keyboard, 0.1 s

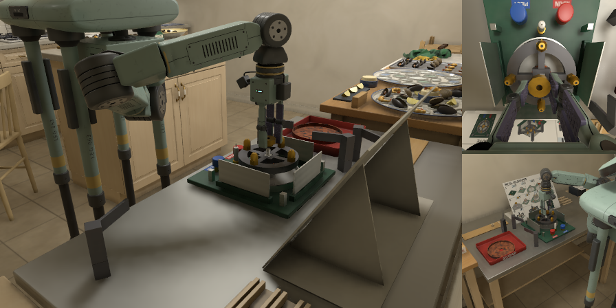R 84 318 823, 0 100 -1, 60 1 80, 35. Base. Camera 445, -1 40 92, 100 2 0

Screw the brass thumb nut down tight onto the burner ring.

> w1 x8
